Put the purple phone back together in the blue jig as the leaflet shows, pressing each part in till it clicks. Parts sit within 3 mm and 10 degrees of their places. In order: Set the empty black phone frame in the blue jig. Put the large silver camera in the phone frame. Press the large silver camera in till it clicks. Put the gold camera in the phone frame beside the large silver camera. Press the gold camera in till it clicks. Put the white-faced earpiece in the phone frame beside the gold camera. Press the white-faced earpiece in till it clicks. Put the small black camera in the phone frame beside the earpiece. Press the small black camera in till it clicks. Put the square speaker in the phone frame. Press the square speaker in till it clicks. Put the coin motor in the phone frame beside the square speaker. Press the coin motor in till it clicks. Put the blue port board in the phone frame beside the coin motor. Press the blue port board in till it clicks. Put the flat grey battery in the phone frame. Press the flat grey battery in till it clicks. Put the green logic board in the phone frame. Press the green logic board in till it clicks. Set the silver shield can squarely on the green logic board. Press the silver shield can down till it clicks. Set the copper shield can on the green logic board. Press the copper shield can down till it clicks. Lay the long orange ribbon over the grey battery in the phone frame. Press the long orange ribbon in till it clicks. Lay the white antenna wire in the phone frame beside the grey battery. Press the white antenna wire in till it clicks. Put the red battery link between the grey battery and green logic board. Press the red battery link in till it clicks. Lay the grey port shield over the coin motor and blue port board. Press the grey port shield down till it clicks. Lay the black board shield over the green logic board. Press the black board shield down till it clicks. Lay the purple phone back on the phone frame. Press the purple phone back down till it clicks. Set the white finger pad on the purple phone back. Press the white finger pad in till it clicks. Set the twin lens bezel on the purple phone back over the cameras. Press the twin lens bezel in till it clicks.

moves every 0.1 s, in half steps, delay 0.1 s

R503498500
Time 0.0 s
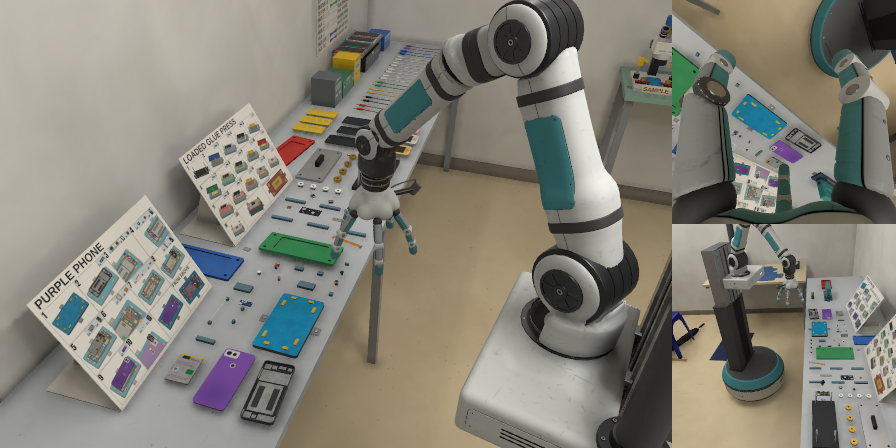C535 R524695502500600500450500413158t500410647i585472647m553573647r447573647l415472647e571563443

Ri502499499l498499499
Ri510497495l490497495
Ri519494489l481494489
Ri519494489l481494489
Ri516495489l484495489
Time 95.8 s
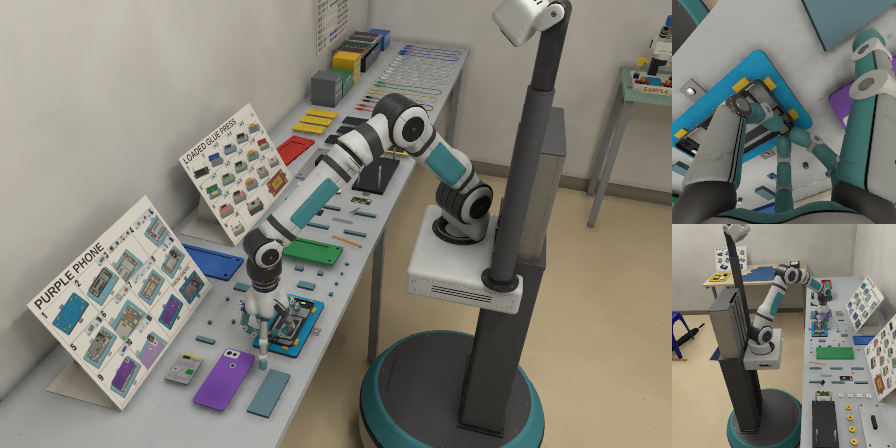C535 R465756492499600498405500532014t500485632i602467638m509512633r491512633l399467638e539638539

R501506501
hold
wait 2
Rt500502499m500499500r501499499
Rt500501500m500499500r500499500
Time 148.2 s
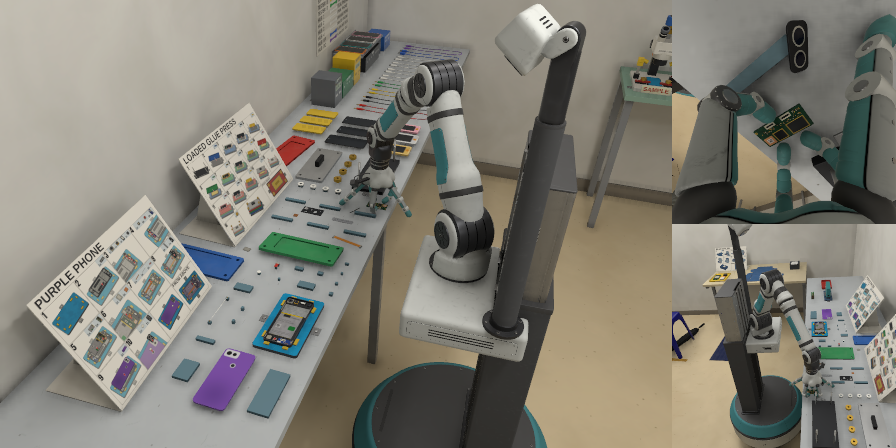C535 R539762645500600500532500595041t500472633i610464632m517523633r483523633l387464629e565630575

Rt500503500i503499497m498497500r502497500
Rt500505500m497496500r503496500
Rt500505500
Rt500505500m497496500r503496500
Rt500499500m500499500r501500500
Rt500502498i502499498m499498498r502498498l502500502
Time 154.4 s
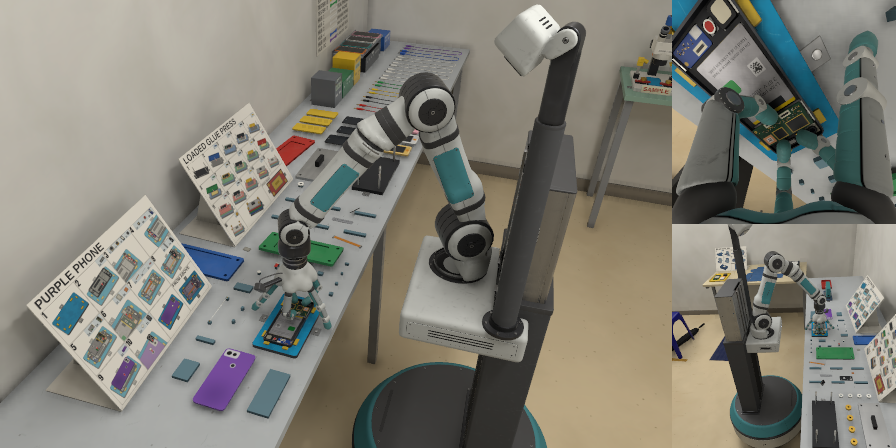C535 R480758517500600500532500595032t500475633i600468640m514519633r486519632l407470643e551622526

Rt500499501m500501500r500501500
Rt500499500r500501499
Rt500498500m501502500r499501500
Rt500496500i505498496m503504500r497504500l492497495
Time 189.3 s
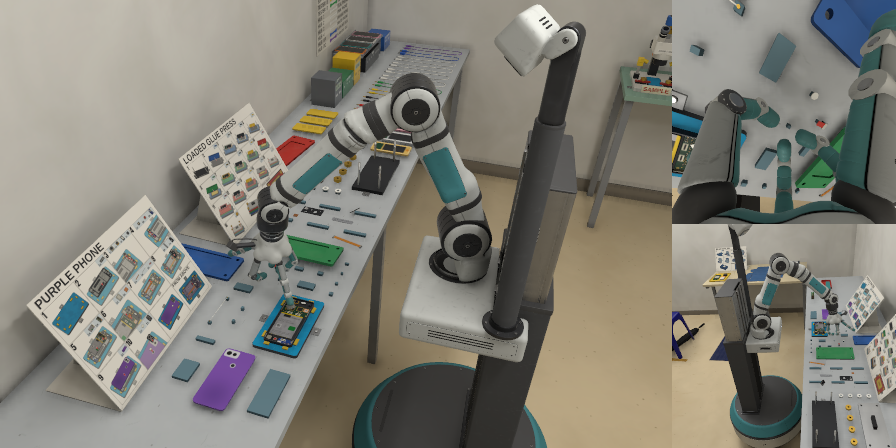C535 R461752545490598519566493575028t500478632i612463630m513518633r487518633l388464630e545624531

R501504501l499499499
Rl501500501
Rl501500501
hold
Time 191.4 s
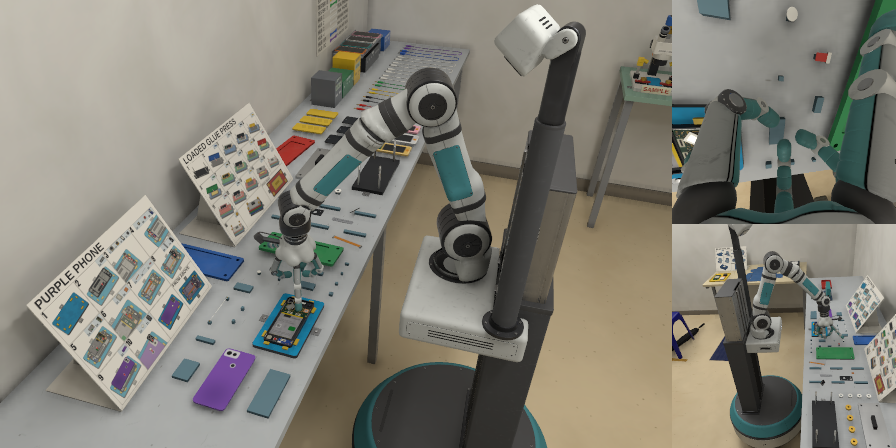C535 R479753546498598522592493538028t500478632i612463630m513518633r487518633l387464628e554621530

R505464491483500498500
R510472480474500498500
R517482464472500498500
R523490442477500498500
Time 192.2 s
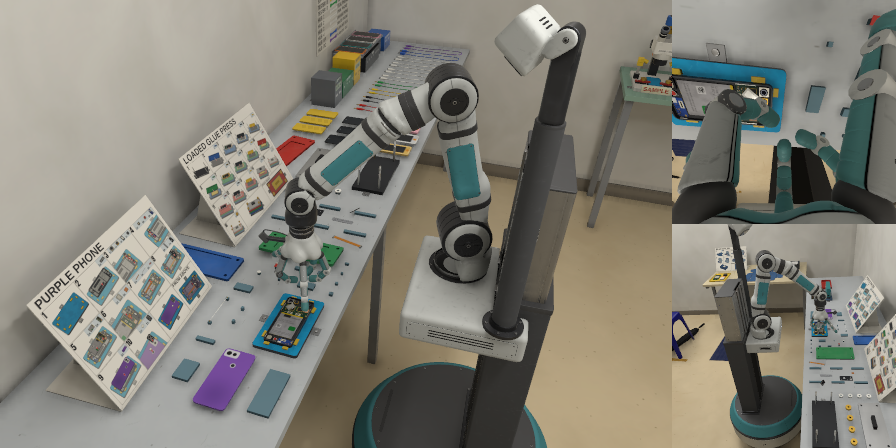C535 R485745528500600501592500539028t500478632i612463630m513518633r487518633l388464629e564618529

R515504462
R508502483
hold
R501498501
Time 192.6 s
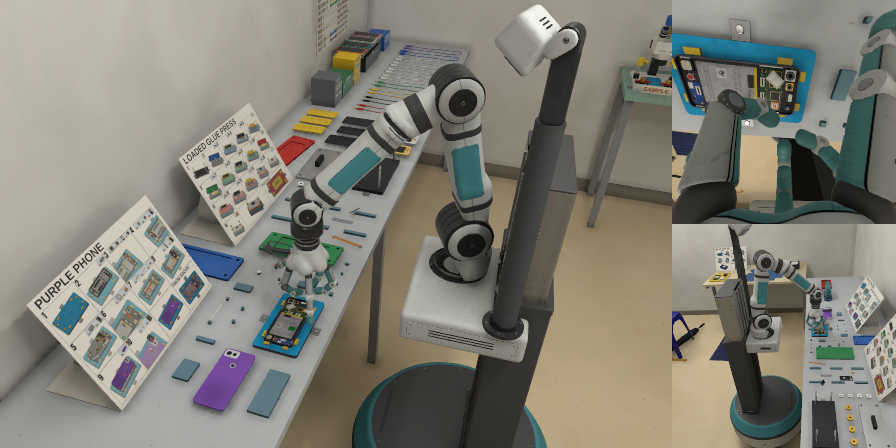C535 R488746519500600501592500539028t500478632i612463630m513518633r487518633l388464629e566618528

hold
R504498498500496500500
R518496486500484500500
R536494473500472500500
R556496456499456499500
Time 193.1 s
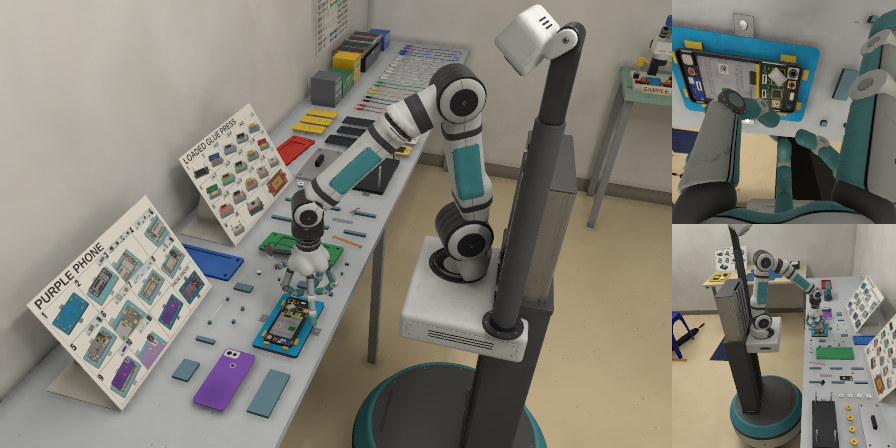C535 R489745518500600501590499544028t500478632i612463630m513518633r487518633l388464629e567618528

R567500447496446496500
R559510453491450486500
R542520465486462474500
R523534481486478471500
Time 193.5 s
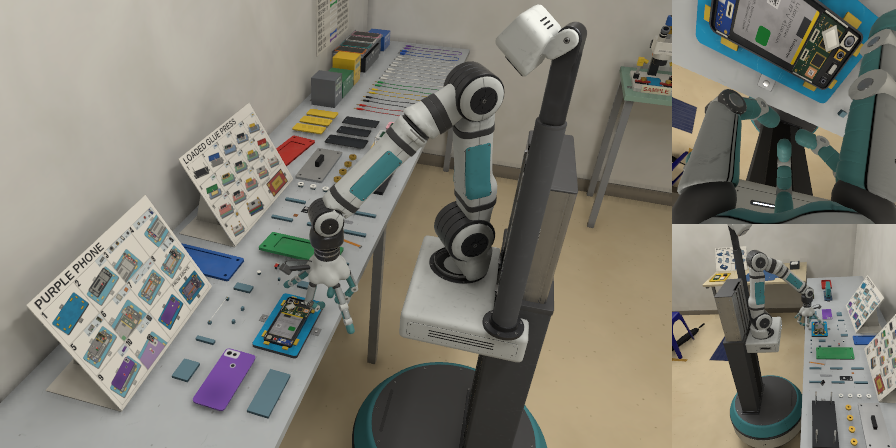C535 R502746508505600499569498572028t500478632i612463630m513518633r487518633l388464629e573617528

R511538491489490476500
R506526497
R504508498497498497500
hold
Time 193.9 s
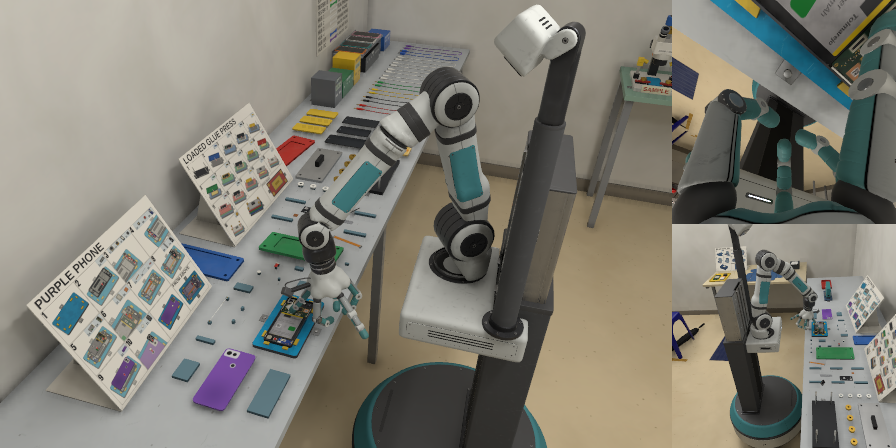C535 R506753504522597493560493580028t500478632i612463630m513518633r487518633l388464629e562619525

R503498500500500500500
R501498501
hold
hold
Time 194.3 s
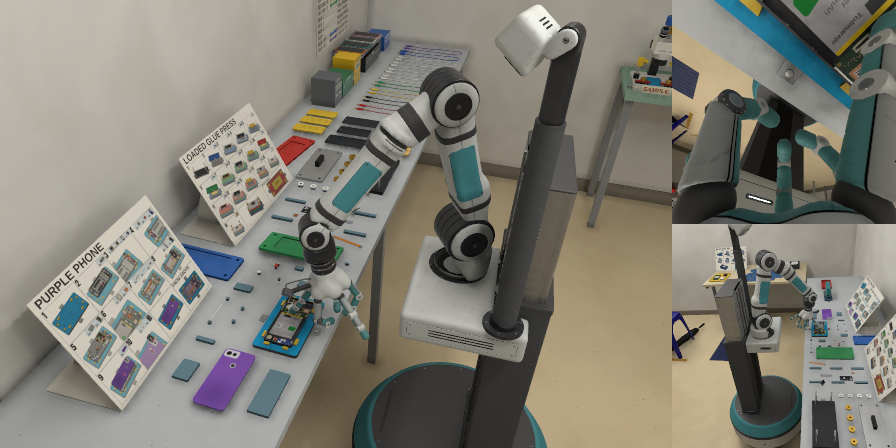C535 R506753504522597493560493580028t500478632i613463629m513518633r487518633l388464629e562619525

R501502501i501500499
R501504501
hold
hold
R497498503
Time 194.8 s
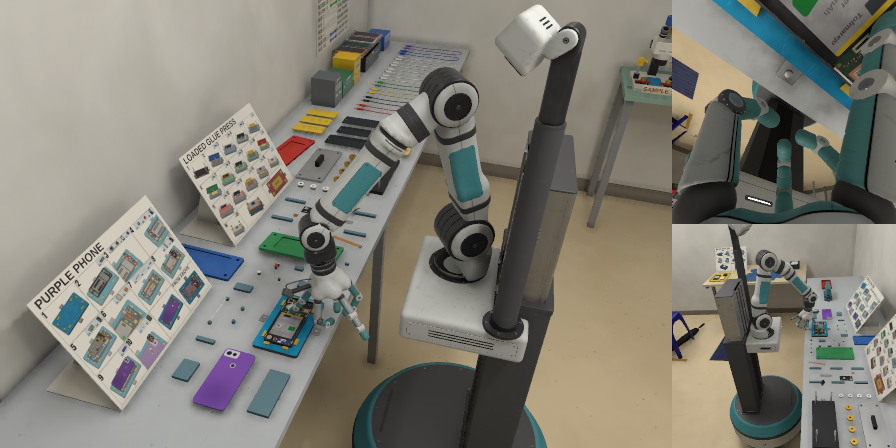C535 R506753504521597493560493580028t500478632i613463629m513518633r487518633l388464629e561619525

R494496503
R493498505
R493500505
R493500505
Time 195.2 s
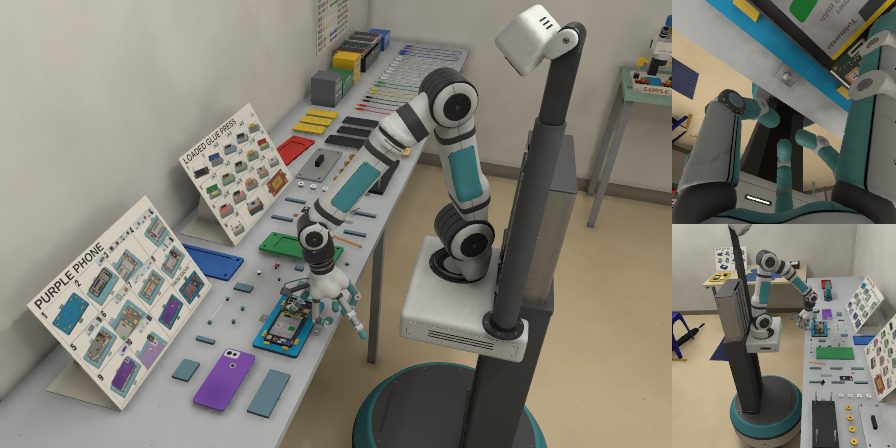C535 R505753504521597493560493580028t500478632i612464630m513518633r487518633l388464629e561619525

R493500505
R495500506
R496498504
R496498504i502499497
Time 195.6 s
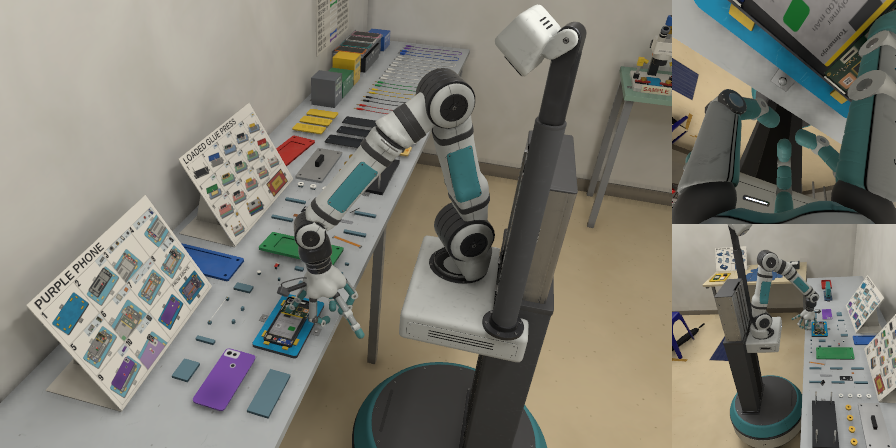C535 R503753505521597493560493580028t500478632i612464630m513518633r487518633l388464629e560619525

R496500504
R496500504
Ri503499496
R500500503
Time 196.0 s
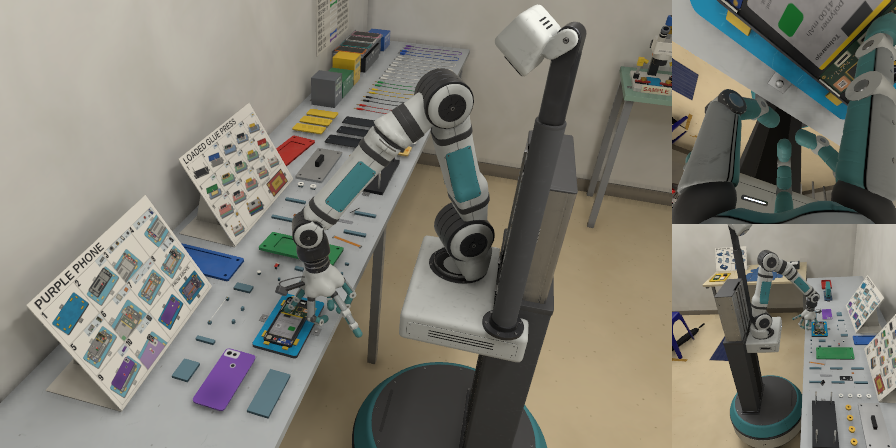C535 R502753506521597493560493580028t500478632i610464632m513518633r487518633l388464629e559619525

R500500503i504499495
Ri505499494
R500500503i505499493
Ri506498492
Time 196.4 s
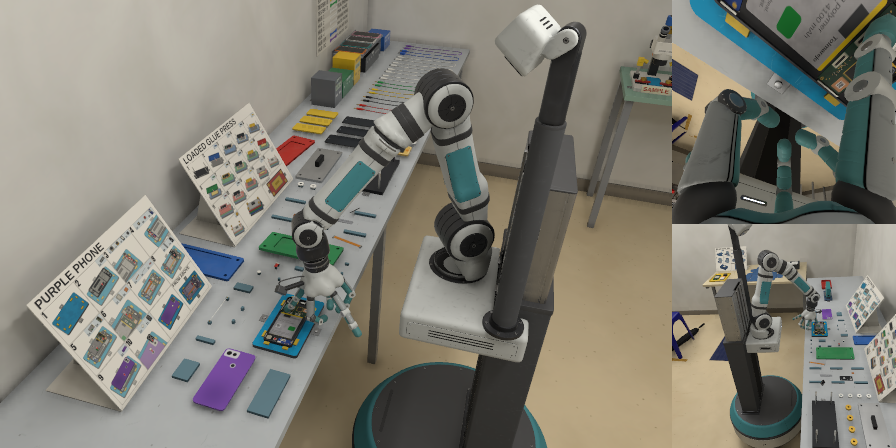C535 R502753506521598493560493580028t500478632i610464632m513518633r487518633l388464629e559619525

Ri507498491
R501500499i508498490
R500500494i508498489
Ri510497488
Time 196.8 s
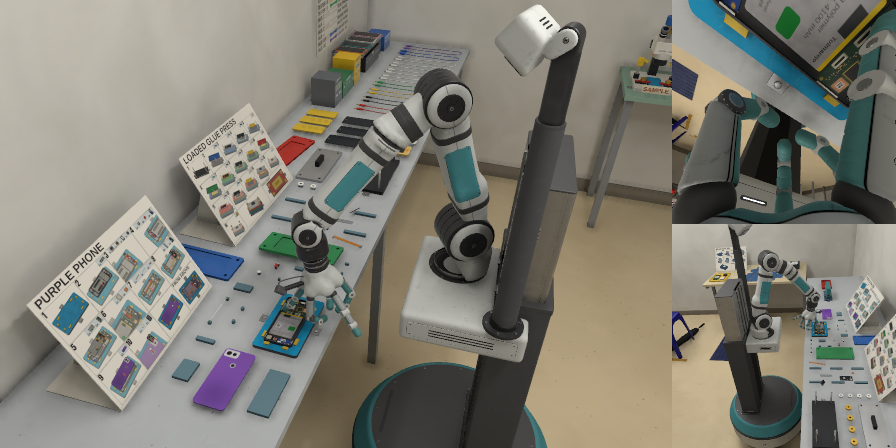C535 R502753506521597493560493580028t500478632i613463629m513518633r487518633l388464629e559620525

Ri502499497
Ri499500501
hold
R501496501i499500501
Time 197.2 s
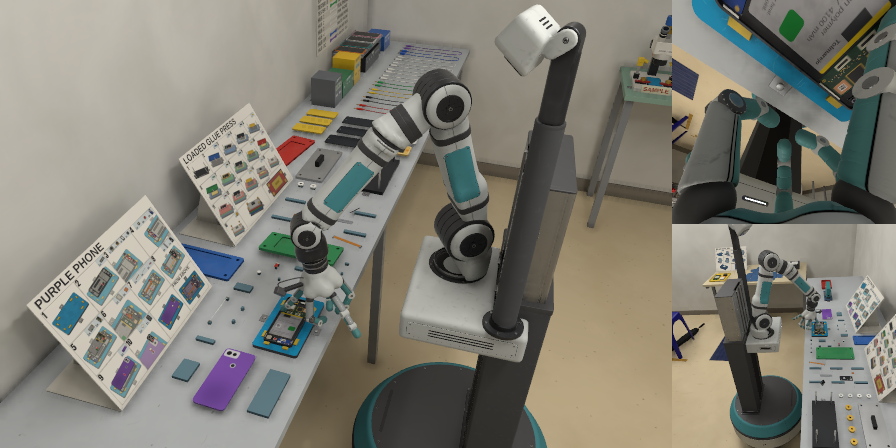C535 R501753505522597493560493580028t500478632i615463627m513518633r487518633l388464629e558620525

R501486501i499500501
R501476501
R497470503503500508500
R492468506506500517500
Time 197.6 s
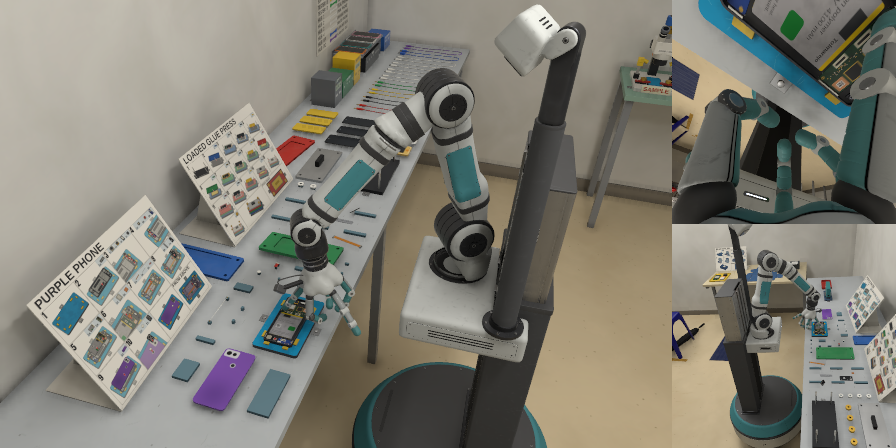C535 R501751505521597493560493580028t500478632i613463629m513518633r487518633l388464629e560619525

R485476511508500524500
R472488515510500528500
R452494524508500521500
R435498530503500511500
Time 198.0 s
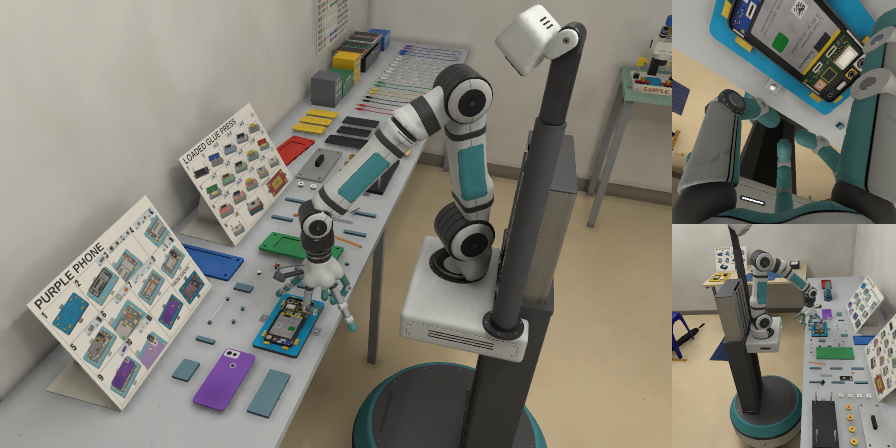C535 R497746508505600498561498580028t500478632i613463629m513518633r487518633l388464629e569617527

R428506535
R434514531
R452520524
R472522515
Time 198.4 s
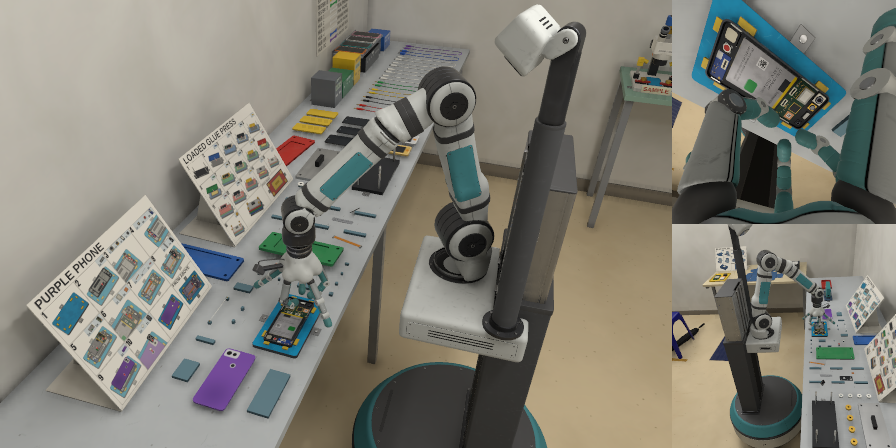C535 R482747514501600500561500580028t500478632i613463629m513518633r487518633l388464629e559619526

R489514506
hold
hold
hold
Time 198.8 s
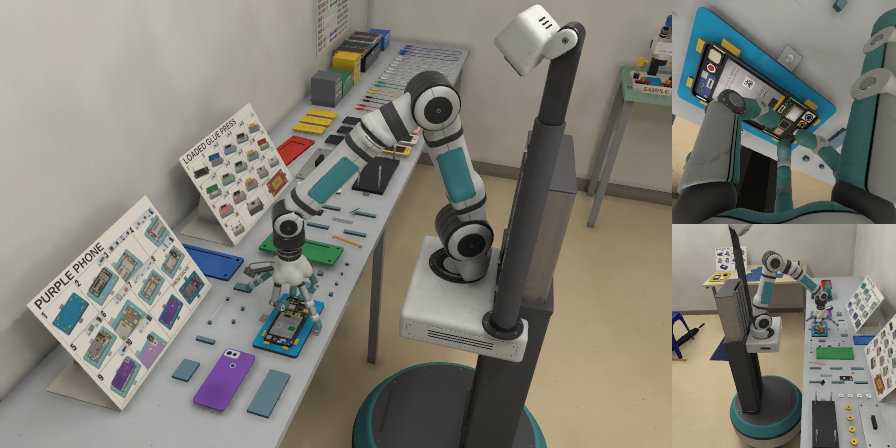C535 R478751516501600500561500580028t500478632i613463629m513518633r487518633l388464629e554621526

R503490511501492501500t500497500m502502500r498502500
R505484521503484500500
R506502532504474498500
R506528541507466495500
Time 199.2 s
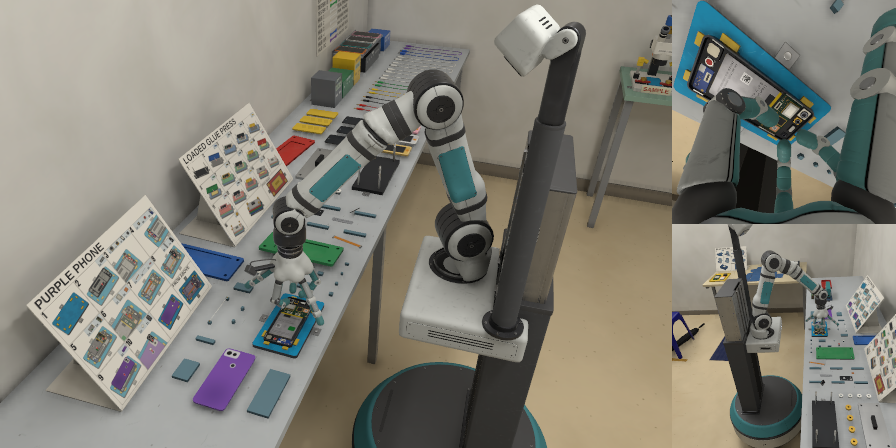C535 R478749518500600501556499583031t500476632i613463629m514519633r486519633l388464629e555620527

R506540535507472495500m500501500
R504538520504484498500
R503532508503492500500
R502526504
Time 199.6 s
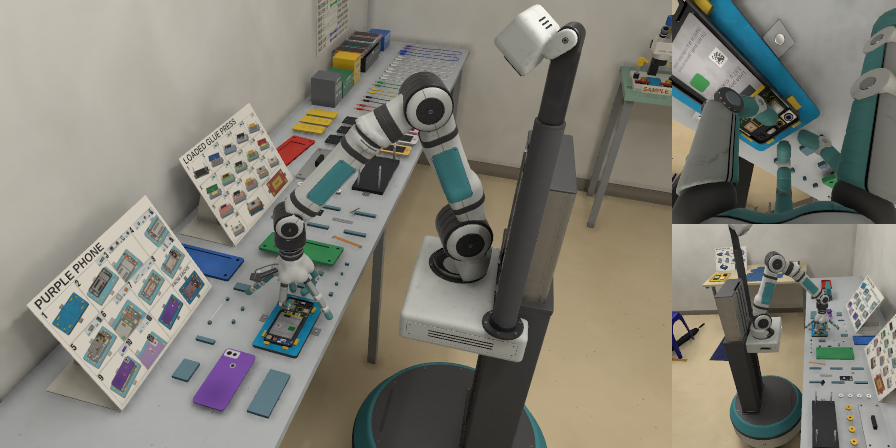C535 R479757524502600505539494592034t500475632i613463629m515520633r485520633l388464629e550622527

R503522503
R504526504t500499503
Rt500497506
R506518505
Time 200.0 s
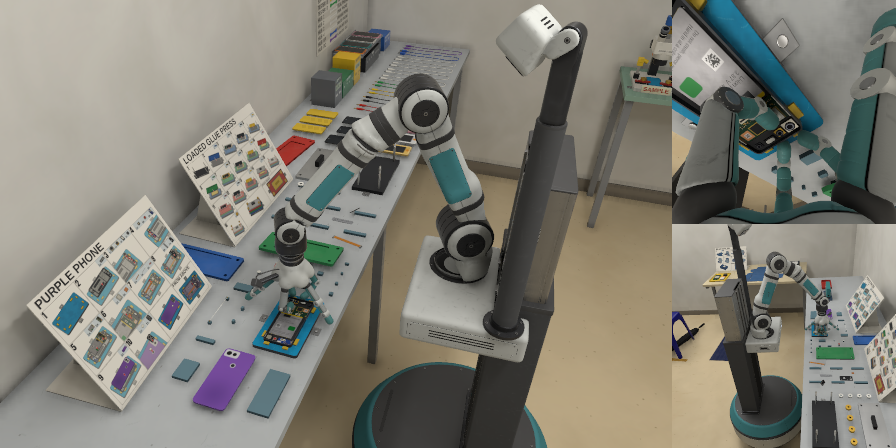C535 R478759524501600505537495593032t500477627i613463629m514520631r485520633l388464629e547623527

R506496505t500496508
R505474507t500495509m501501502
R504476504t500496507
Rt500499501
